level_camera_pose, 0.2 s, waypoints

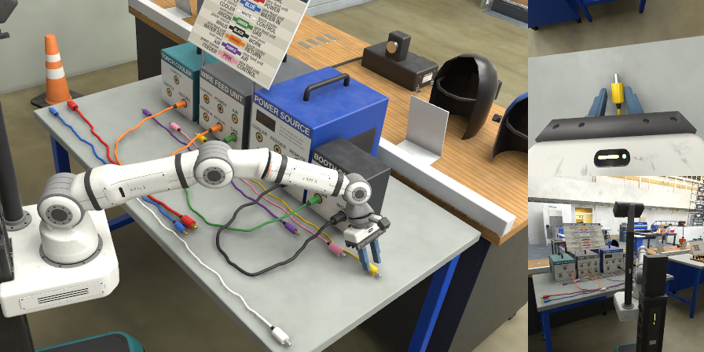R 379 1130 1191, 32 91 -25, -75 9 -65, 32. Base. Camera 1162, 4 59 81, 100 -7 0
R595783548532591475425509435032 B500500500

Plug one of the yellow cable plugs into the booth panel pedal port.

R595785548
